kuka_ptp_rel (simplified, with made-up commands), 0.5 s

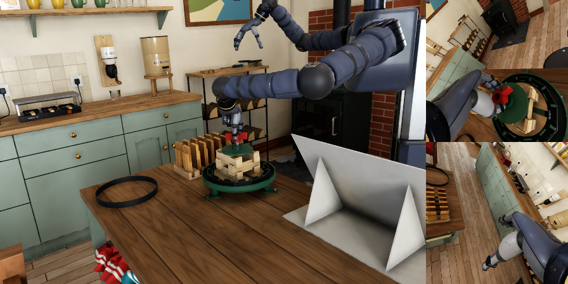R joints 80 57 -43 108 -111 102 -141, 531 -303 495, 0 0 -100, 100 0 0, 96, tips 15 -12 123, 21 106 124, 4 106 125, -13 107 122, -28 104 102. L joints 69 50 -77 84 112 -67 -69, 537 203 208, 1 -3 -100, 5 100 -3, 29, tips 15 -23 125, 24 -67 125, 6 -67 126, -10 -43 56, -22 -42 51. Torso joints 790. Base. Camera 361 1363 560, 21 -93 -30, -98 -20 -7

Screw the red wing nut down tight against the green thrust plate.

R: PTP_REL {A1 -0.01, A2 -0.05, A3 -0.04, A4 -0.09, A5 -0.05, A6 -0.03, A7 -0.04}
L: PTP_REL {A1 -0.01, A2 -0.05, A3 0.03, A4 -0.07, A5 -0.01, A6 -0.04, A7 0.00}
L: GRIP(51.4)
L: SET_thumb({thumb_x 0.1, thumb_y 11.0, thumb_z -0.4})
L: SET_index({index_x 0.1, index_y -10.5, index_z 0.1})
L: SET_middle({middle_x 0.0, middle_y -12.8, middle_z -0.3})
L: SET_ring({ring_x 0.1, ring_y 2.9, ring_z 4.9})
L: SET_little({little_x 0.1, little_y 1.6, little_z 4.6})
